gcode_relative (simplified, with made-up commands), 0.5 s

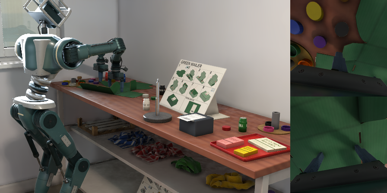R 528 -69 15, 0 0 -100, 8 -100 0, 100. L 594 170 40, 0 5 -100, 9 -99 -5, 0. Base. Camera -1303 -2071 577, 71 67 -22, 69 -73 1

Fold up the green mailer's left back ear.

T1 G91 G1 X0.0 Y0.0 Z0.0 A0.0 B0.0 C0.0 S100.0
T2 G91 G1 X6.4 Y-51.8 Z22.2 A0.0 B-3.7 C0.0 S0.0
